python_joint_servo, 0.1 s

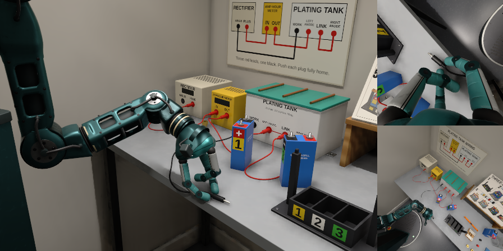R joints 42 -5 114 -58 -72 -119, 235 -342 20, -10 -46 -88, 21 86 -47, 29, tips 0 29 107, 17 10 152, -17 10 152. Torso joints 627. Base. Camera -404 -572 437, 85 39 -35, 42 -91 0
arm.servo_j([0.734, -0.095, 1.994, -1.021, -1.263, -2.082])
arm.gripper.move(0.029)
arm.move_thumb(0.000, 0.029, 0.107)
arm.move_index(0.017, 0.010, 0.152)
arm.move_middle(-0.017, 0.010, 0.152)
torso.move(0.627)
base.move(0.000, 0.000, 0.000)

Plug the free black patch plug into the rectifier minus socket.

arm.servo_j([0.734, -0.094, 1.990, -1.021, -1.263, -2.081])
arm.gripper.move(0.027)
arm.move_index(0.012, 0.007, 0.153)
arm.move_middle(-0.012, 0.007, 0.153)
